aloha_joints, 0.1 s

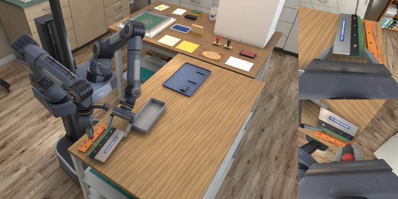R joints -5 31 -2 75 -19 76 139, 534 -237 175, -1 1 -100, 76 -65 -1, 29. L joints -11 53 2 104 91 26 32, 503 -81 24, 26 -78 -58, -95 -32 0, 96. Torso joints 508. Camera 1221 -571 996, -53 53 -66, 71 71 1
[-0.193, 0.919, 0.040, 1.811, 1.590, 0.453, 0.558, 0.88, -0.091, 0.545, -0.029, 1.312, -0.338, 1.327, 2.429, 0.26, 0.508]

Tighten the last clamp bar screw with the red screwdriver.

[-0.194, 0.917, 0.039, 1.812, 1.586, 0.453, 0.563, 0.79, -0.093, 0.540, -0.028, 1.313, -0.337, 1.332, 2.423, 0.00, 0.508]
